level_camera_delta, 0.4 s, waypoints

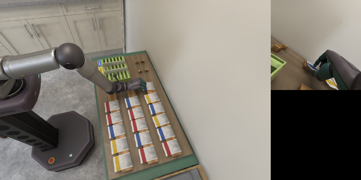R 83 759 560, 67 72 19, 69 -70 19, 3, tips 15 33 125, 16 59 126, 6 43 74, -10 40 66, -21 39 60. Base. Camera 808, 3 82 57, 100 -3 0

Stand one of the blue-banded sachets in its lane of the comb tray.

R501488501500500500497t500507498i501492498m500500499r500500500l501500499 B500500500
